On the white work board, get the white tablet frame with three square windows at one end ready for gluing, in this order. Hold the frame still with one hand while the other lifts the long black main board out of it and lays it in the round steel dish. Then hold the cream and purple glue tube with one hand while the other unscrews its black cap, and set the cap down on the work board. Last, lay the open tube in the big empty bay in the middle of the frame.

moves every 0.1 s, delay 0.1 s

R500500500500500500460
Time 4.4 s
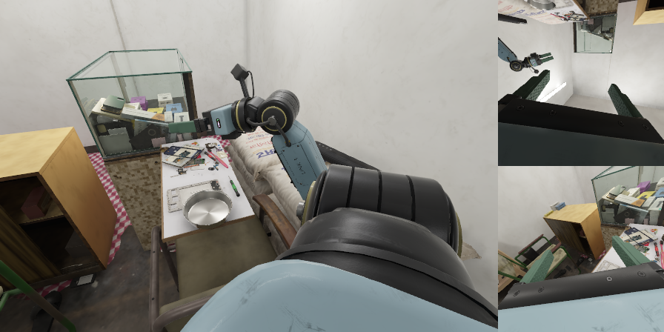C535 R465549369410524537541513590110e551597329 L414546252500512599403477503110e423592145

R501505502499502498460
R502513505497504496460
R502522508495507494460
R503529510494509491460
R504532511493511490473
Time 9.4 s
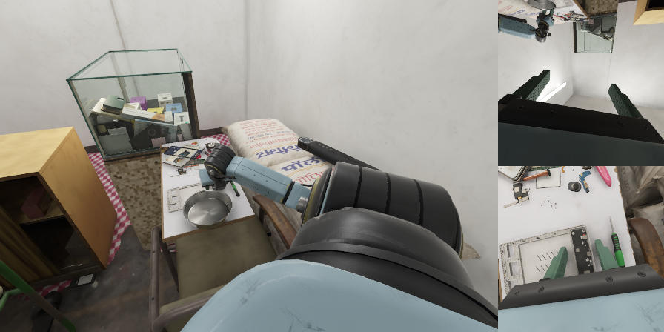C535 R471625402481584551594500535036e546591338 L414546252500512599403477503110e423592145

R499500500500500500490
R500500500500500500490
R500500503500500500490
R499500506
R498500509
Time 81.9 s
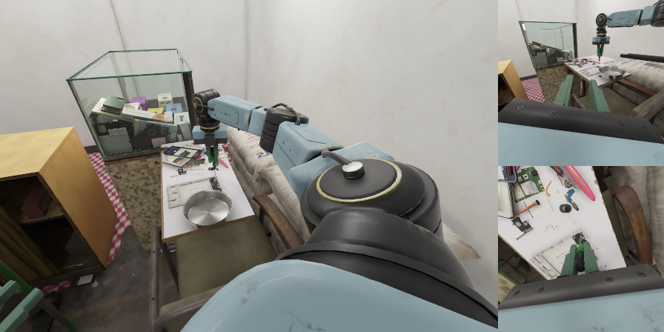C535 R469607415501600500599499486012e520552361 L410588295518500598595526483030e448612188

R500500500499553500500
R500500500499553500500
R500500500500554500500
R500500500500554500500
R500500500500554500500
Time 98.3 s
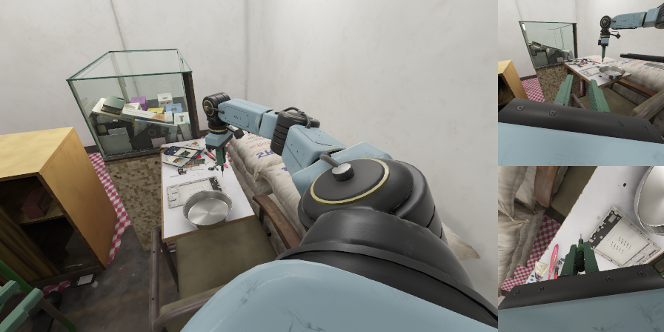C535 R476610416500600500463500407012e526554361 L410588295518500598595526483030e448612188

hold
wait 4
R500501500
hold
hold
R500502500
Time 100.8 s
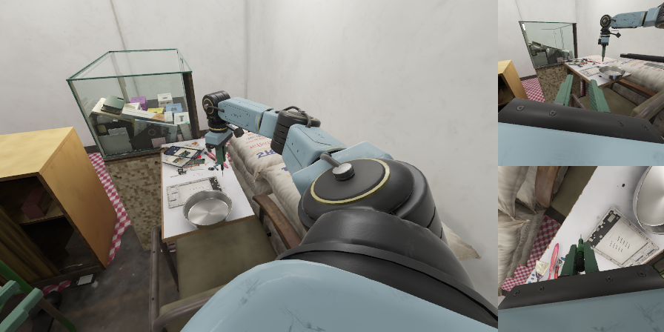C535 R476609416500600500463500407012e526553361 L410588295518500598595526483030e448612188

R500503500
hold
R500501500
R500501500
hold
R500501500
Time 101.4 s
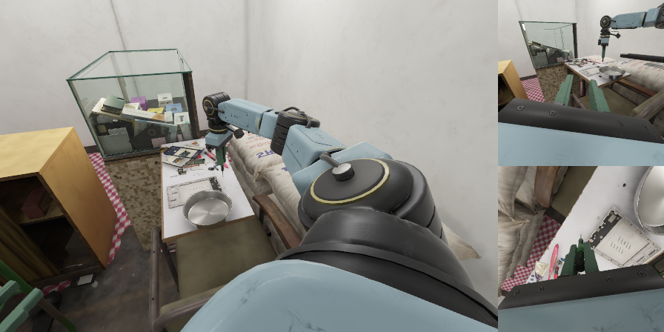C535 R476610416500600500463500407012e526554361 L410588295518500598595526483030e448612188

R500501500
R500501500
hold
hold
hold
R502502499501500503500
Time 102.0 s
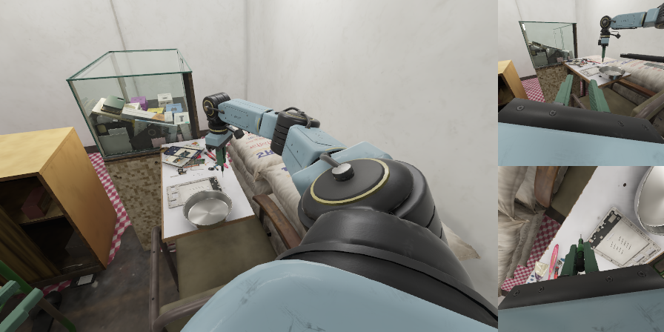C535 R476610416500600500463500407012e526554361 L410588295518500598595526483030e448612188

R504502499502501506500
R505502498503501507500
R504502498503500507500
R504503498502500507500
R504502498502500506500
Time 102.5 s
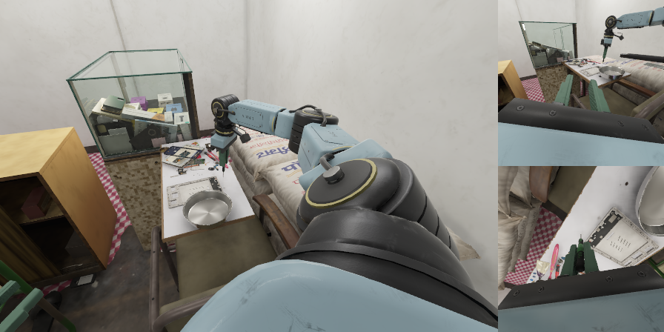C534 R478610415486599505462500407012e538552361 L410588295518499598595526482030e448612188

R503502499501500504500
R501502499
hold
hold
hold
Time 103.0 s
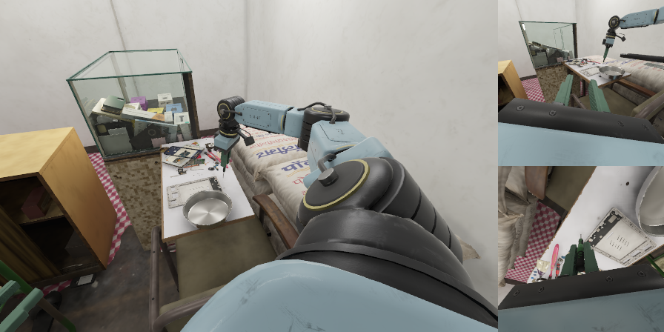C535 R479610415483598506462500407012e542550360 L410588295518500598595526483030e448612188

hold
hold
hold
hold
R502503500501500502500
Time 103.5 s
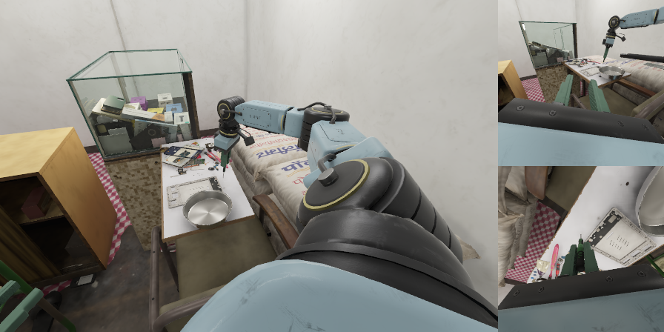C535 R479610415483598506462500407012e542550360 L410588295518500598595526483030e448612188

R504503499502500505500
R505503498503500507500
R504503498503500507500
R504504499502500507500
R504504499502500506500
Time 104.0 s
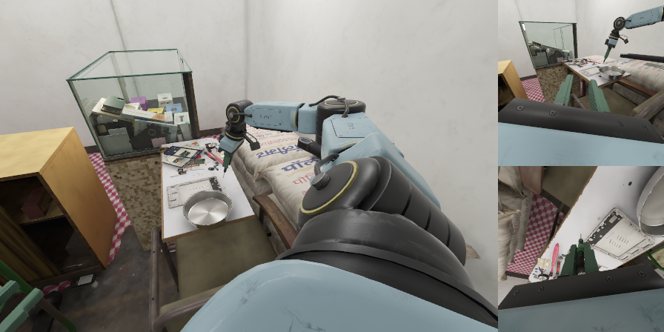C534 R480611414471595511462500407012e550545359 L410588295518499598595526483030e448612188

R503503499
hold
hold
R500502500500500500500
hold
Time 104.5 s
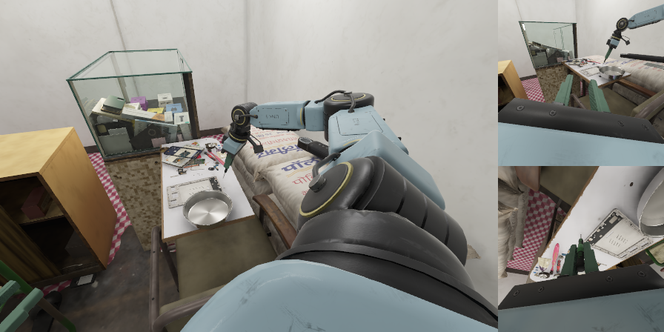C535 R481611414468594513462500407012e552542358 L410588295518500598595526483030e448612188

hold
hold
hold
R499502500
hold
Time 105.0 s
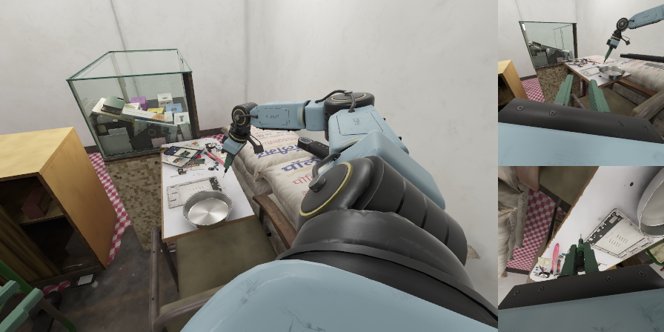C534 R481611414468594513462500407012e553542358 L410588295518500598595526483030e448612188

hold
hold
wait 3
R501503499501499502500
R502504499502500505500
R504504499502500506500
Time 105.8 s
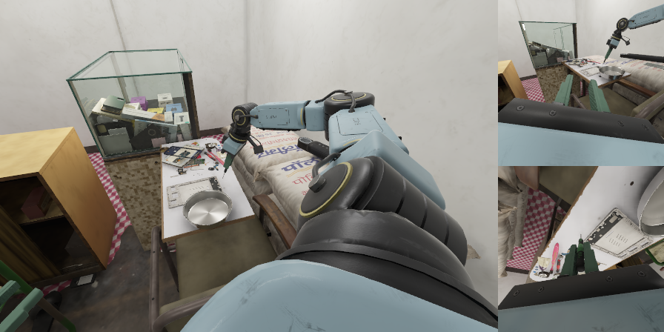C535 R481611414465593514463500407012e554540358 L410588295518500598595526483030e448612188

R504504499502500505500
R502503499501500503500
hold
hold
hold
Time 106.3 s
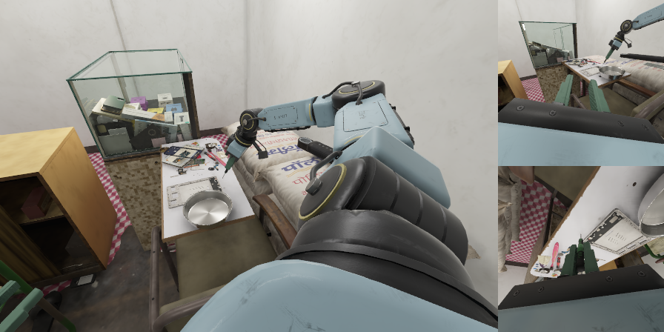C535 R482612414459590516463500407012e556537357 L410588295518500598595526483030e448612188

R502503499501500502500
R503504499502500504500
R504504498502500505500
R504504499502500505500
hold
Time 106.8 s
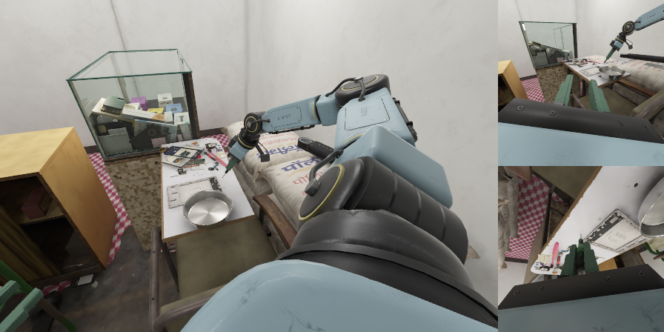C535 R483612413452585519463500407012e559533356 L410588295518500598595526483030e448612188

hold
hold
hold
hold
hold
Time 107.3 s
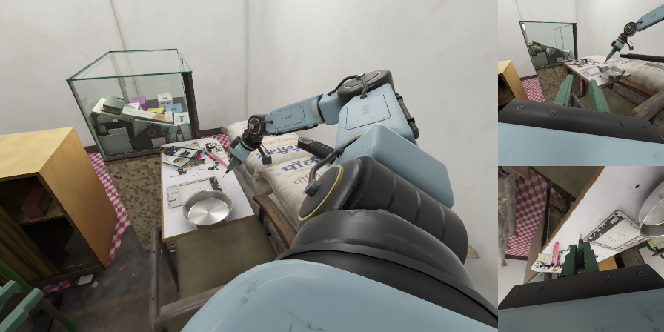C535 R484612413451585520463500407012e559533356 L410588295518500598595526483030e448612188

hold
hold
hold
hold
R500499500
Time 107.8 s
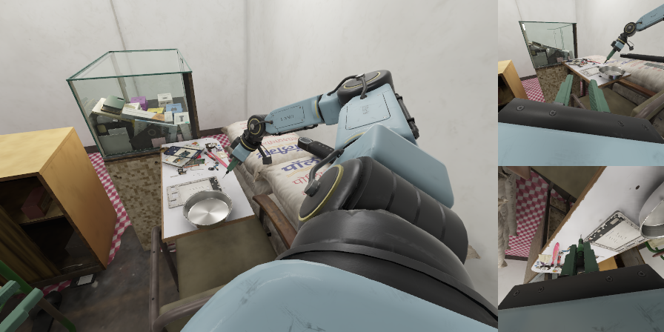C535 R484613413451585520463500407012e559533356 L410588295518500598595526483030e448612188

R500498500
R499497500
R500496500
R500496500
hold
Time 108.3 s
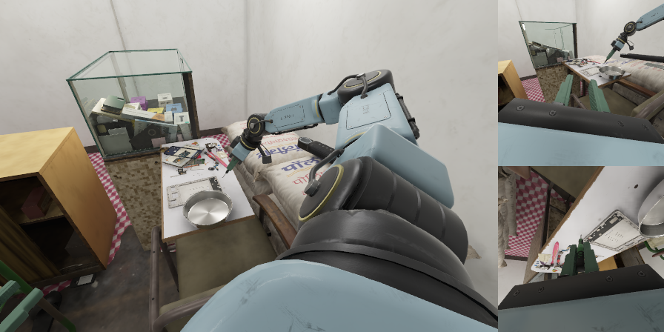C535 R484611413451585519463500407012e559532356 L410588295518500598595526483030e448612188

hold
hold
R497498501498500495500
R494497502495500489500
R492497503495500486500
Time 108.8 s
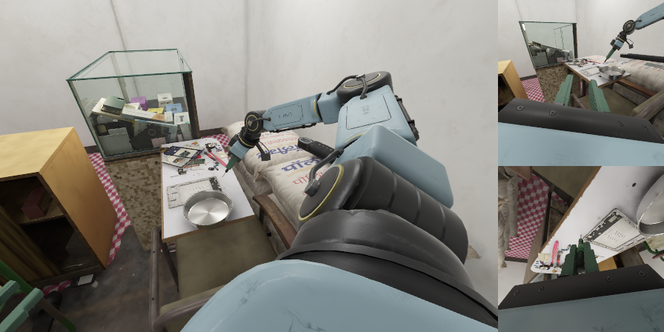C535 R482610413458589516463499407012e557536357 L410588295518500598595526483030e448612188

R493497504495500486500
R493497504495500486500
R493498503495500486500
R492498503495500486500
R492498503495500486500
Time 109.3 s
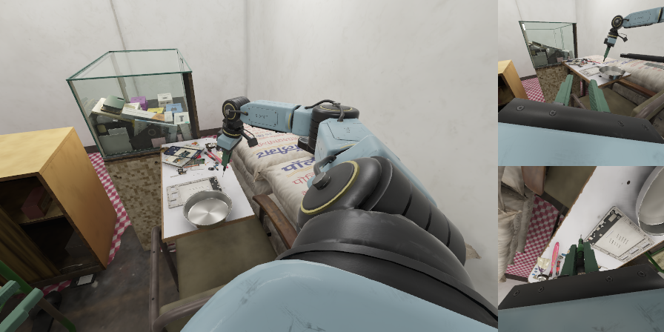C535 R478609415482598507463500407012e542551360 L410588295518500598595526483030e448612188

R491499503495500486500
R492500503496500487500
R495500502498500492500
hold
hold
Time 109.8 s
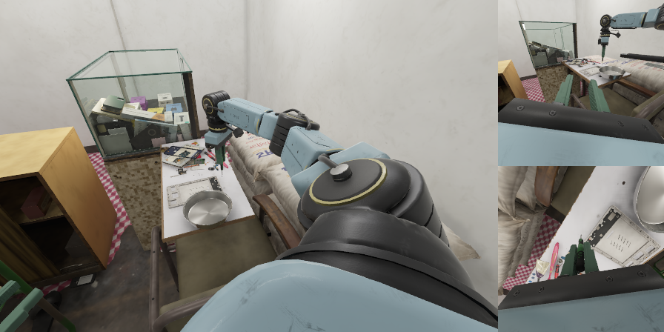C535 R476609416500600501462500407012e526555361 L410588295518500598595526483030e448612188

hold
hold
R500501499
R500502500
R500502500
R499502500
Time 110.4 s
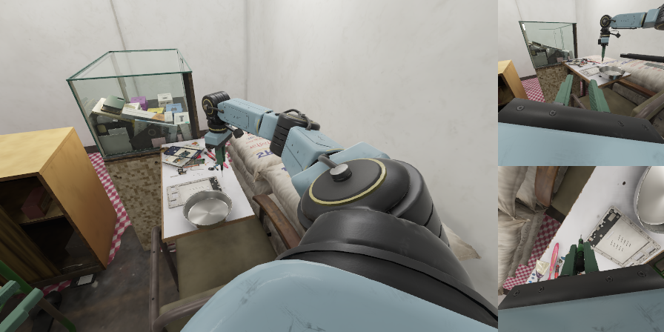C535 R475609416500600501462501407012e526555361 L410588295518500598595526483030e448612188

R500502500
hold
hold
R500501500
hold
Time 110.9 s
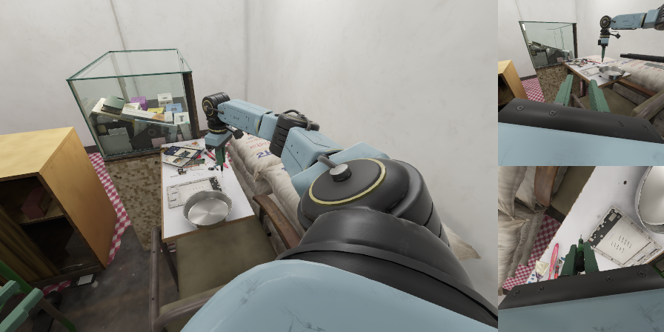C535 R475610416500600501462501407012e526555361 L410588295518500598595526483030e448612188

hold
hold
hold
R500501500
hold
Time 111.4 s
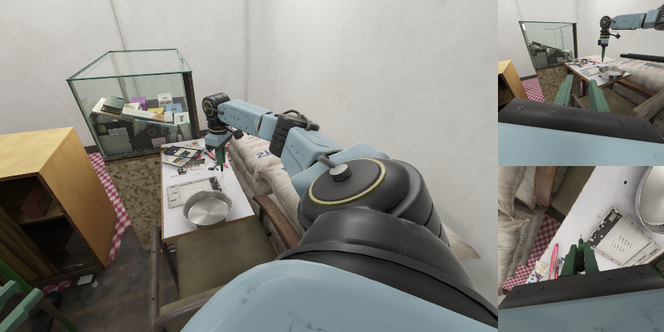C535 R475610416500600501462501407012e526555361 L410588295518500598595526483030e448612188

hold
hold
hold
R500499500
R500498500
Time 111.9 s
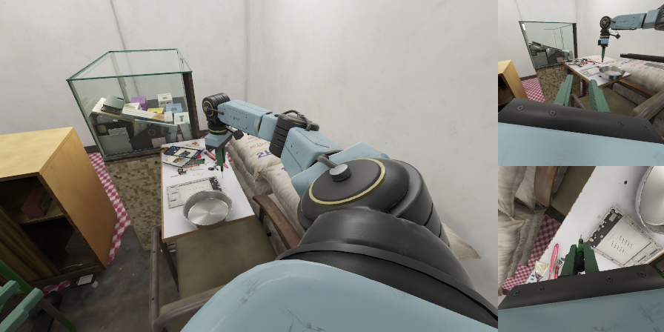C535 R475610416500600501462500407012e526555360 L410588295518500598595526483030e448612188

R500496500
R500496500
R500497500
hold
hold
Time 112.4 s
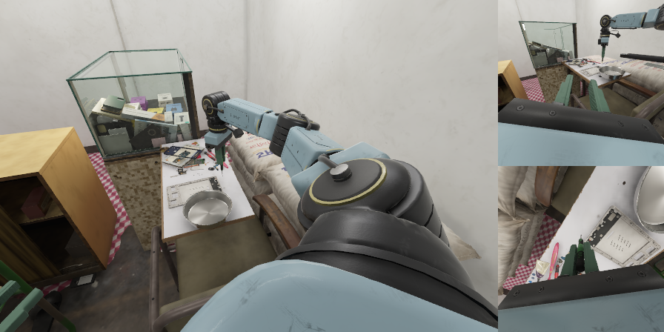C535 R475609416500600501462501407012e526555361 L410588295518500598595526483030e448612188

hold
R500501500
R500503500
R500503500
R500503500
hold
R500501500
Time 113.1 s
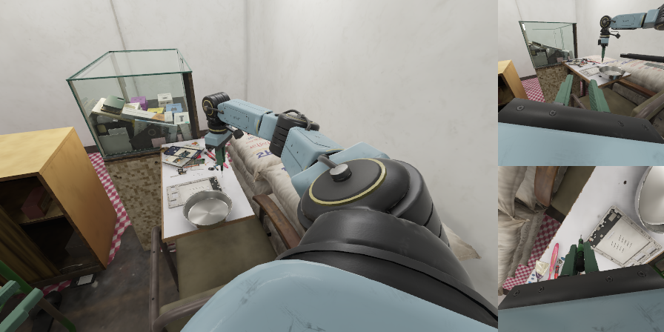C535 R475610416500600501462500407012e526555361 L410588295518500598595526483030e448612188

R500501500
hold
hold
R500501500
hold
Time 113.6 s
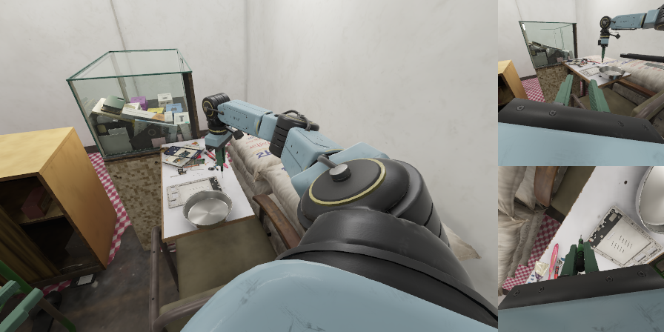C535 R475611416500600501462501407012e526555361 L410588295518500598595526483030e448612188

hold
R500501500
hold
hold
R501500500
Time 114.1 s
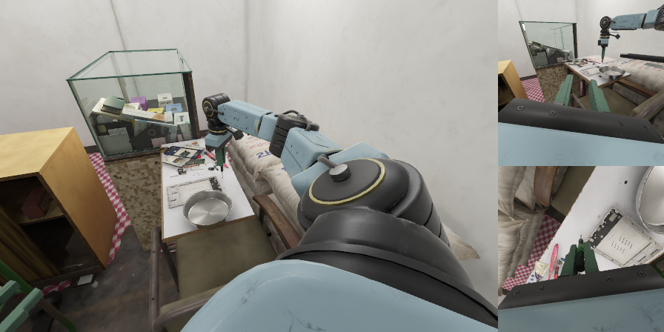C535 R475611416500600501462501407012e526555361 L410588295518500598595526483030e448612188

R502500500
R503500500
R503500500
hold
hold
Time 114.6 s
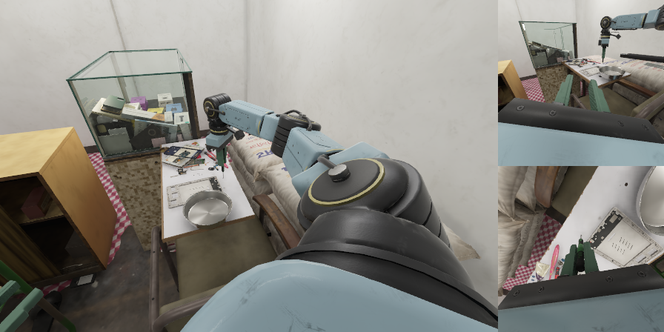C535 R477611416500600501462501407012e527555361 L410588295518500598595526483030e448612188

hold
hold
Re497509498
Re495515496
Re494513497
Re494511497
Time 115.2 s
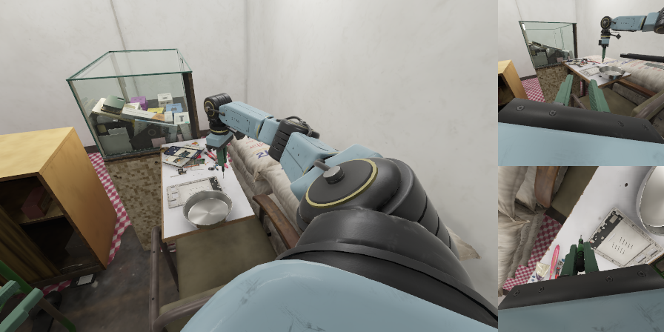C535 R477611416500600500462500407012e525560359 L410588295518500598595526483030e448612188

Re493513496
R500500500e492514495
Re491513495
Re490512495
Re489511495
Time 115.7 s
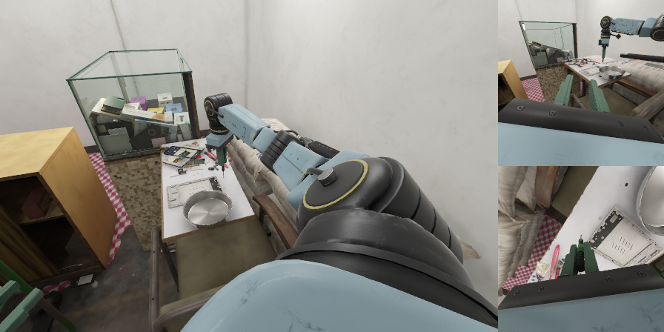C535 R477611416500600500462500407012e521567357 L410588295518500598595526483030e448612188

Re489510495
R500498500500499500500e490508495
R499492499502497499500e495505497
R498487498504495499500
R498491497507490498500
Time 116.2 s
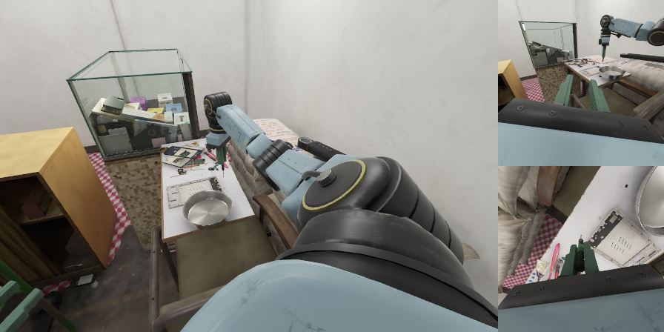C535 R476607416501600505468505405012e518570355 L410589295518500598595526483030e448612188

R497497496509486498500
R496501494509485498500
R497501494510485497500
R498502495510485497500
R498502495510484498500
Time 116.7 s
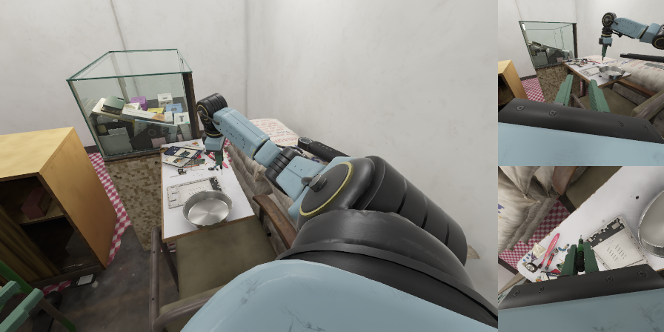C535 R475607413502598522494522403012e526575353 L410589295518500598595526482030e448612188

R498502494510484498500
R498502495510485497500
R499503495510485497500
R499503495510485498500
R500503495510484498500
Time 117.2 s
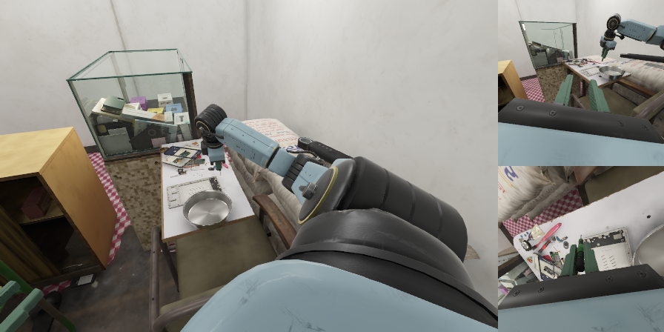C535 R474609410496591542526542413012e537577351 L410589295518500598595526482030e448612188

R500503496510484498500
R500503497511485498500
R500503496511485498500
R501503496510484497500
R501503497510484497500
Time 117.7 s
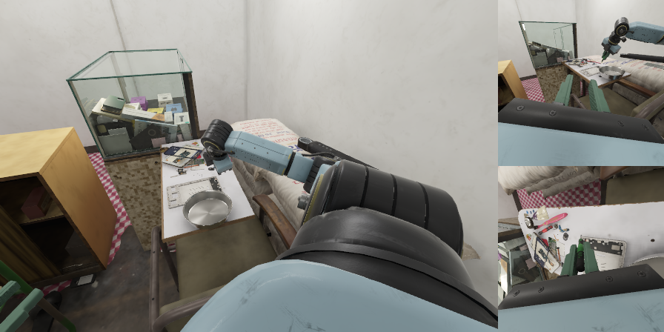C535 R474610408487582556550554432012e549576349 L410589295518500598595526482030e448612188

R501504498510485498500
R501504499510485498500
R502504498510485498500
R502504499511485497500
R502503499511484497500
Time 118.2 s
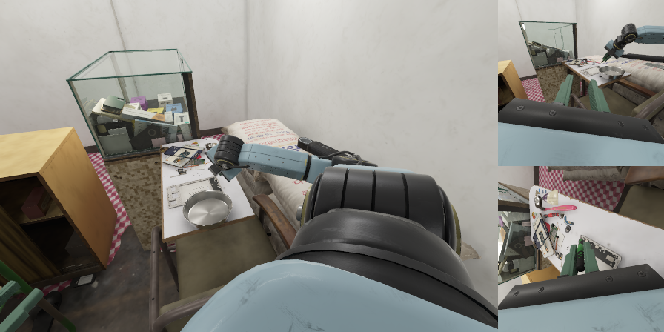C535 R474612407473571565569561461012e559573346 L410589295518500598595526482030e448612188

R502503500511484498500
R502504500511485498500
R502504500510485498500
R503504501510485498500
R503504502510485497500
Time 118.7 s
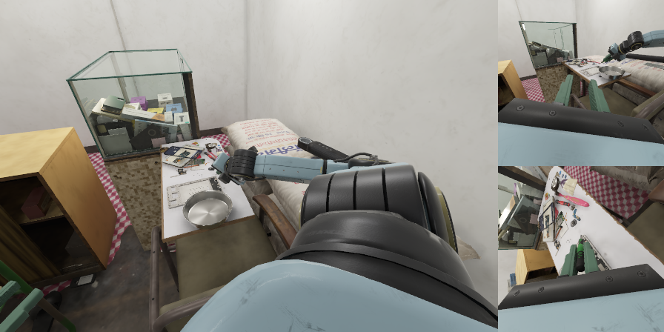C535 R476614407456560567578562496012e568571342 L410589295518500598595526482030e448612188

R502503502511484497500e511502491
R502503502511484498500e509509488
R503504503510485498500e508509488
R502503503510485498500e506504492
R502503503511484498500e505499496
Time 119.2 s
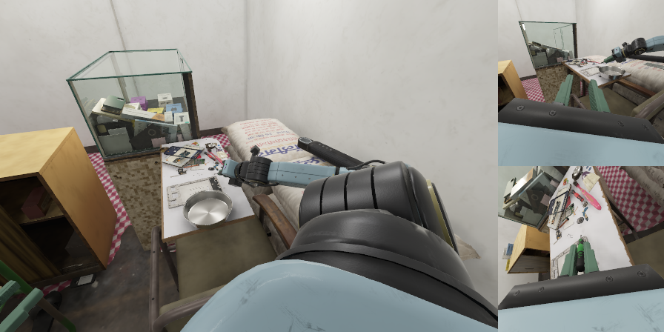C535 R477616409438548561576555534012e573573337 L410589295518500598595526483030e448612188

R502502504511484498500e504494501
R502503505511485497500e502487507
R501502505510485497500e500481511
R501502504510485497500
R501502504509486498500
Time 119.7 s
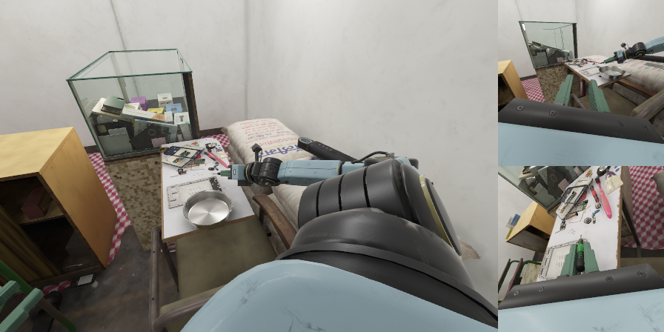C535 R478617411425541551566542562012e574566341 L410589295518500598595526483030e448612188

R500502504507489498500
R500501503505493499500
R500500502503496499500
hold
R500500500500500500500
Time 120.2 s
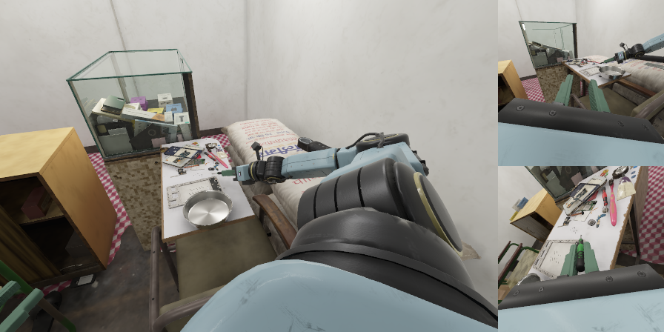C535 R478618412420539545558535573012e571559345 L410589295518500598595526483030e448612188

hold
hold
hold
R499501499
R499503498
R499503497
